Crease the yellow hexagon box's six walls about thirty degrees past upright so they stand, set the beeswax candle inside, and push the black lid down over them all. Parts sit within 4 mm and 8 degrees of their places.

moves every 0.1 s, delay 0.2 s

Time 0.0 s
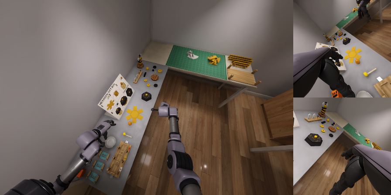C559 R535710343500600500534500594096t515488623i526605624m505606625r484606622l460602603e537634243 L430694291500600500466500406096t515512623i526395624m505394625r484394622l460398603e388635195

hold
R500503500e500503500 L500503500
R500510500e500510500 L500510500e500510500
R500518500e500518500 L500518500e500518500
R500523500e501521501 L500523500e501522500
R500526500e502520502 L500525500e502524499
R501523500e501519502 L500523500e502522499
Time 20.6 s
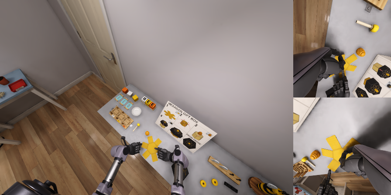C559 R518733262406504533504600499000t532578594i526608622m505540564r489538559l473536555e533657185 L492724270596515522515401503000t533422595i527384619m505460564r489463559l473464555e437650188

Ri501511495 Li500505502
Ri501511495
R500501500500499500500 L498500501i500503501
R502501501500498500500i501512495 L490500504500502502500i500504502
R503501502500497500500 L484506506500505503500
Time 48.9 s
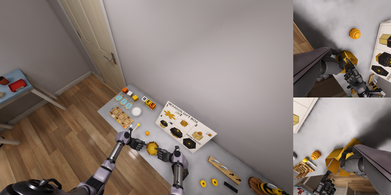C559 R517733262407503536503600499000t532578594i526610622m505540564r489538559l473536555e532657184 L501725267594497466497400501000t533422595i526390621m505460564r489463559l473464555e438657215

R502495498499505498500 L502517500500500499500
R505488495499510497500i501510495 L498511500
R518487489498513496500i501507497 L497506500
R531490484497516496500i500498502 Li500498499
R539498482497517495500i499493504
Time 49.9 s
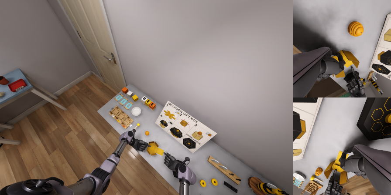C559 R535732254430516569511599489000t532578594i527611621m505540564r489538559l473536555e530654162 L504732266593491466492400503000t533422595i526391622m505460564r489463559l473464555e440657222

R494503502500510500500 L500501500
R494501502500504500500 L500502500i500498498
R495501502 Li500497498
R495500502
R495492501 Li500497499
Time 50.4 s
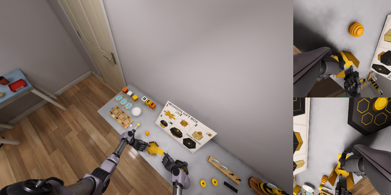C559 R534734255444518581511598486000t532578594i526609622m505540564r489538559l473536555e523652161 L504733267594492466492400503000t533422595i526392622m505460564r489463559l473464555e440657223

R494484501
R492477502502498502500i500499500 Li500496499
R490476503503496503500i500498501 L501499499
R492484503503496503500i500497501 Li501495498
Ri500497501 Li501494498
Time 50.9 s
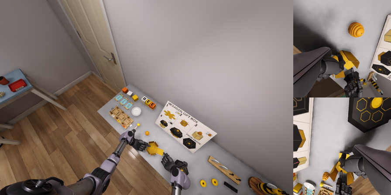C559 R532726256443517580510599487000t532578594i527613620m505540564r489538559l473536555e519651158 L504733267594492466492400502000t533422595i526393622m505460564r489463559l473464555e440657222

Ri500497501
hold
Li501494498
R505500498499499500500 L500500499
R513501495498496498500 L499500500
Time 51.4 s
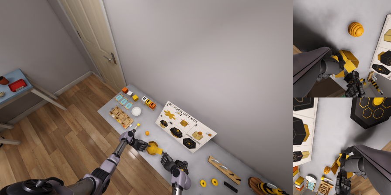C559 R530724256440514579509599489000t532578594i526610621m505540564r489538559l473536555e519651158 L504733267594492466492400502000t533422595i526391622m505460564r489463559l473464555e440657222

R516510494498491498500 Li501494497
R512522496499487499500i500501500
R506523498500485500500 L499501500
R501517500500486500500
R494510502500488501500
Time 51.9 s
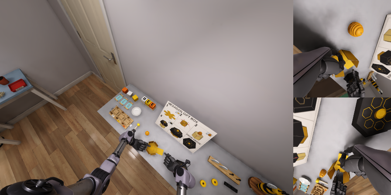C559 R535730254430517569513598488000t532578594i526610621m505540564r489538559l473536555e531654162 L504732267593491466492400503000t533422595i526390621m505460564r489463559l473464555e440657222

R488504504502489502500
R487494505503489504500
R488484506503489506500
R487480508504489507500
R482480510505488509500 L499501500
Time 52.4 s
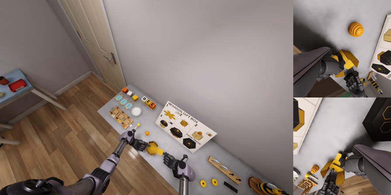C559 R530731255416512552510599494000t532578594i526610621m505540564r489538559l473536555e534656169 L504732267593491466492400503000t533422595i526390621m505460564r489463559l473464555e440657222

R478490512505490510500
R476503512504493509500 Li501494498
R480514510503496507500i500499500
R488521507501499504500
R495517503
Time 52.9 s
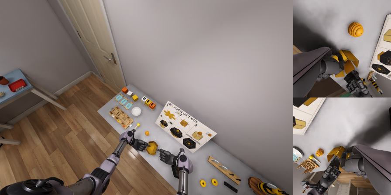C559 R519726260407494537495600503000t532578594i526610621m505540564r489538559l473536555e535657180 L503732267593491466492400503000t533422595i526390621m505460564r489463559l473464555e440657222

R499507500500500500500
R500502499i500502499 Li501493497
hold
hold
R503497499500499500500 L500500500
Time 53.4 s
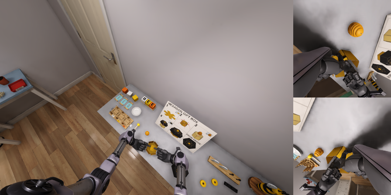C559 R517731261408491537492600503000t532578594i526608622m505540564r489538559l473536555e536657184 L503732267593491466492400503000t533422595i526390622m505460564r489463559l473464555e440657222

R507493498 L500498500
R512493497500499500500i500502499 L498495500
R513496495i500502500 L495493501i501494497
R510498497 L492494503
R505500498 L491495504
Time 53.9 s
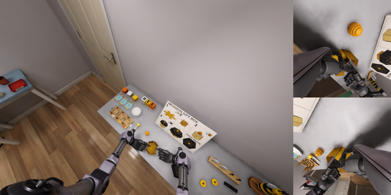C559 R522729260407492536492600503000t532578594i526610621m505540564r489538559l473536555e539657182 L503730267594492466492400503000t533422595i527384619m505460564r489463559l473464555e439657221

R506500498500500499500i500499500 L488493504500500501500i500500499
R511500495499500497500 L485491504501500503500
R511501494 L488493503i499506503
R505501497499500499500 L495497501
R501500500 Li499505503
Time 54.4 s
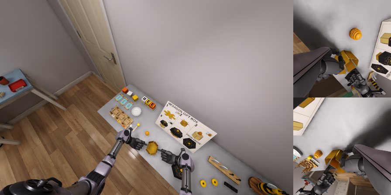C559 R526729258407494536495600502000t532578594i526610621m505540564r489538559l473536555e541657180 L496727269594495465495400502000t533422595i527385619m505460564r489463559l473464555e434657218

hold
hold
R503497499500500499500 L506482497
R506493498499500498500 L513466494
R507489497499500497500 L520474490
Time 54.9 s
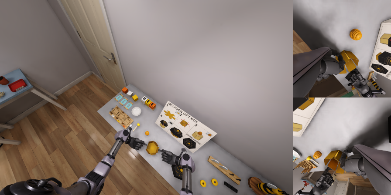C559 R527729258407495536496600502000t532578594i526610621m505540564r489538559l473536555e541657179 L497724269594495465495400502000t533422595i526390621m505460564r489463559l473464555e433657217

R507487498 L523491490
R506486499500500499500 L516503494
R505487499500500499500 L505508498
R503487499 L490506504
R503488498500500499500 L482501507
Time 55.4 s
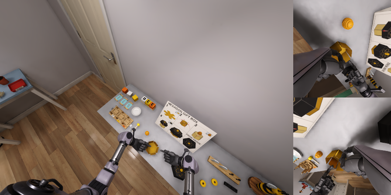C559 R530722257407499536499600501000t532578594i526610621m505540564r489538559l473536555e541657174 L505719265594494465495400502000t533422595i526390622m505460564r489463559l473464555e439656211

R503489499 L485495505i500498499
R503490500 L490489504500501501500
R503491499 L484485509501501503500i500499499
R502492499 L474485514502501505500
L479491510
